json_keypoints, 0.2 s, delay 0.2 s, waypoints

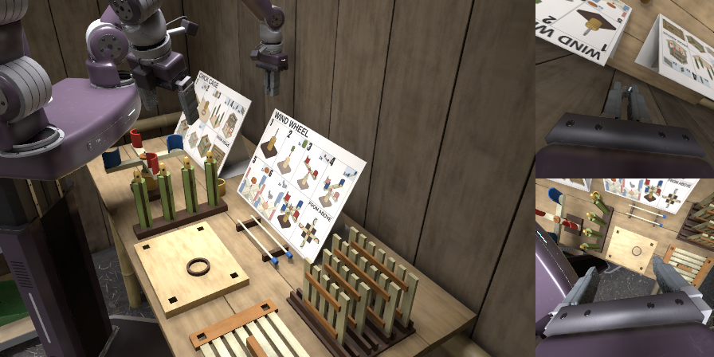R 334 -116 447, 2 32 -95, 93 -36 -10, 94. L 459 426 305, 0 0 -100, -81 59 0, 16. Base. Camera 637 -858 747, -13 85 -51, 99 15 -1
{"right": {"points": [332.2, -155.3, 560.3, 281.6, -96.2, 452.7, 387.4, -136.8, 440.8]}, "left": {"points": [459.3, 426.1, 425.0, 444.1, 436.5, 305.0, 473.2, 415.4, 304.9]}, "base": [0.0, 0.0, 0.000]}

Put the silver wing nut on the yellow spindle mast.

{"right": {"points": [333.9, -153.8, 559.9, 283.3, -94.6, 452.3, 389.2, -135.2, 440.6]}, "left": {"points": [461.0, 427.0, 423.8, 452.4, 433.0, 303.8, 468.6, 421.2, 303.8]}, "base": [-18.6, -15.1, 0.017]}
